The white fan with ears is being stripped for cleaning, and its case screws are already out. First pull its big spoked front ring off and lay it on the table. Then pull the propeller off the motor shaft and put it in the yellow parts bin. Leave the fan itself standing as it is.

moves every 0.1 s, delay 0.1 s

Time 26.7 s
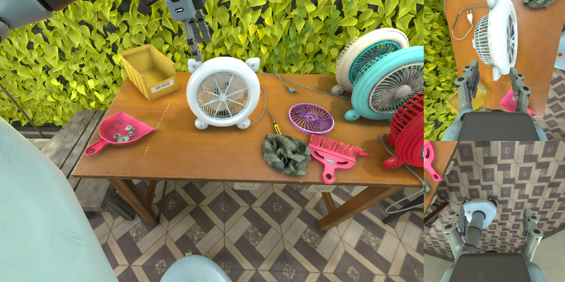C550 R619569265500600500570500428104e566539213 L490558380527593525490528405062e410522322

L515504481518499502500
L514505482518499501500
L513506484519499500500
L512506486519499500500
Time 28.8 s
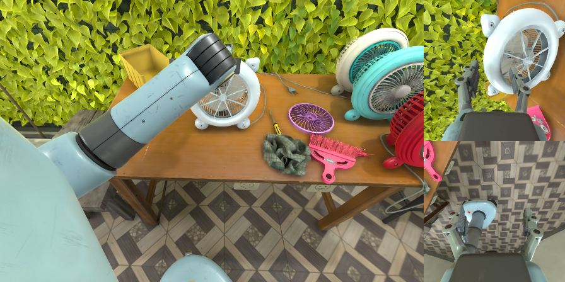C550 R619569265500600500570500428104e566539213 L505568373514550586496587450062e439553272

L502509516
hold
hold
hold
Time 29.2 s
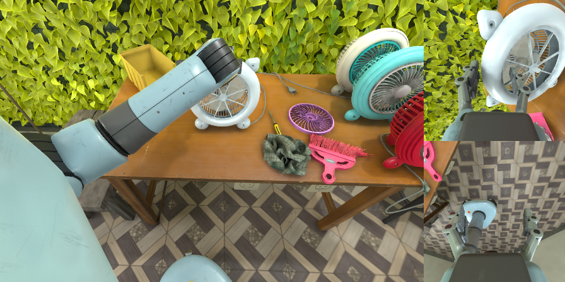C550 R619569265500600500570500428104e566539213 L506572380512550586496587450062e441553278

hold
L500500500500500500460
L500500500500500500460
L500499500500500500460
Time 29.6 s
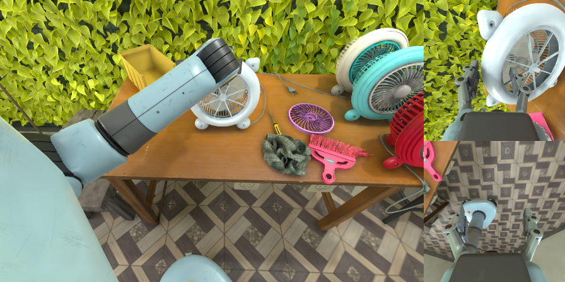C550 R619569265500600500570500428104e566539213 L506572380512550586496587450062e441553278

L500499500500500500460
L498503499499500500460
L498506498499500500460
hold
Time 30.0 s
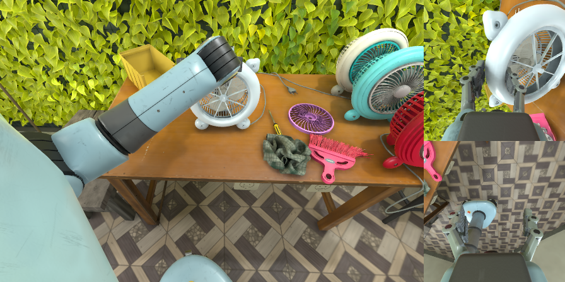C550 R619569265500600500570500428104e566539213 L507570381513548587497588452040e441553278

hold
hold
L497510498496499501500
hold
